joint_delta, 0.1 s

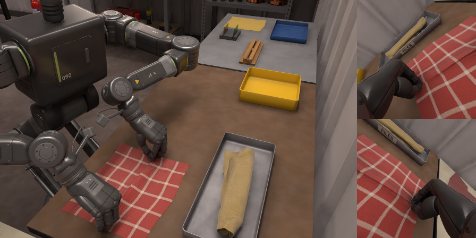R joints 102 65 -104 113 -119 51 -133, 518 -265 14, 1 1 -100, 97 23 1, 0, tips 14 36 123, 21 46 124, 3 45 124, -13 47 122, -28 49 109. L joints 92 8 -93 104 48 -100 107, 468 -49 15, 1 0 -100, -97 -22 -1, 0, tips 15 -39 123, 21 -45 124, 3 -50 125, -13 -47 122, -27 -49 109. Torso joints 201. Base. Camera 898 -500 607, -48 65 -59, 80 59 0

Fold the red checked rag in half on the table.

R506502503501510507493500t505528487i498485493m503492496l501501500 L505501505501507494497500t505471486i497515492m502509496r500500500l500500500 B500500500
